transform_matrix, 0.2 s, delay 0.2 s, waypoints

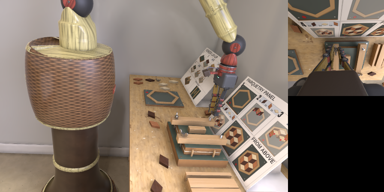R 660 -148 144, 0 0 -100, 11 -99 0, 13. Base. Camera 326 -933 556, 3 90 -43, 99 2 10
matrix: 0.994 0.111 0.004 0.660 0.111 -0.994 -0.004 -0.148 0.003 0.004 -1.000 0.144; gripper: 0.013
base: 0.000 0.000 0.000

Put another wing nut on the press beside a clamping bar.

matrix: 0.994 0.112 0.005 0.660 0.112 -0.994 -0.004 -0.147 0.004 0.004 -1.000 0.143; gripper: 0.000
base: 0.000 -0.001 0.000
